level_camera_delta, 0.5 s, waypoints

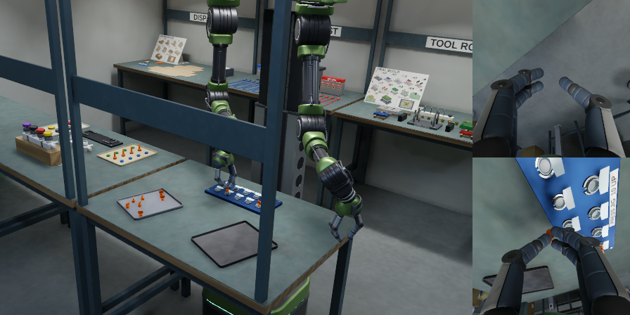R -5 825 1752, 17 98 -9, 85 -10 52, 0, tips 0 -8 146, 12 8 147, -12 6 147. L 406 815 1359, 0 100 0, 98 0 20, 24, tips 0 21 145, 12 -20 147, -12 -20 146. Base. Camera 1727, 2 37 93, 100 -4 0

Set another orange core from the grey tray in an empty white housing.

R621518527494451493500t500507497i500494497m500495498 L500500500500500500499t500499500i500499500m500500500 B500500500
